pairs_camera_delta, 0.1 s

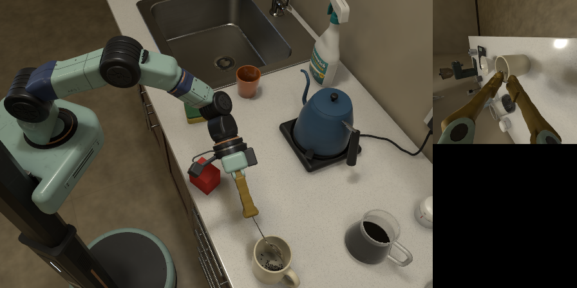R 68 135 791, 31 95 2, -1 -1 100, 8. Camera 865, -1 -58 -81

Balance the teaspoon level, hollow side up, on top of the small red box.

position x=-2 y=-2 z=-1 rotation rx=-3.9 ry=-3.6 rz=-1.1 grip=-8
